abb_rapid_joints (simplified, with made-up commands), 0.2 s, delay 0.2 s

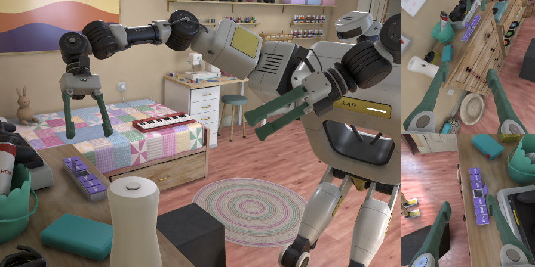R joints -21 140 26 50 -12 74 69, 768 -468 104, 26 60 -76, 96 -22 15, 84. L joints 146 24 -79 113 -59 -15 -90, 615 -59 190, 55 -62 -55, -79 -19 -58, 90. Torso joints 326. Camera 1250 300 443, -72 -59 -36, -64 76 4
T_ROB_R: MoveAbsJ [-20.5,139.8,26.4,50.0,-11.9,73.7,69.3], v10, fine, tool0;
T_ROB_R: g_MoveTo 84.1;
T_ROB_L: MoveAbsJ [145.7,24.0,-79.4,113.1,-59.2,-14.7,-89.9], v10, fine, tool0;
T_ROB_L: g_MoveTo 89.9;
Set_torso [325.6];

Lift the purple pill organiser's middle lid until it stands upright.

T_ROB_R: MoveAbsJ [-14.5,137.7,23.8,57.4,-13.9,71.4,68.8], v150, fine, tool0;
